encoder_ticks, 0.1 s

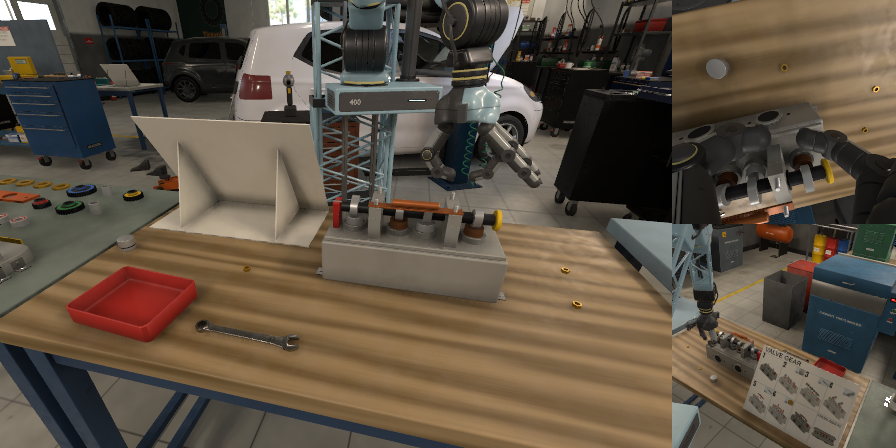R joints 16 32 23 118 -16 28 -34, 648 56 164, 7 8 -99, 61 79 11, 24, tips 0 -25 158, 30 125 157, 0 22 160, -30 125 157. Torso joints 579. Base. Camera 1221 -312 394, -87 16 -47, 18 98 0
2225,2416,2309,3390,1864,2368,1655,24,0,-25,158,30,125,157,0,22,160,-30,125,157,579,0,0,2048

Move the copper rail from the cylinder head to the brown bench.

2201,2403,2265,3368,1888,2392,1743,24,0,-25,158,30,125,157,0,22,160,-30,125,157,579,0,0,2048
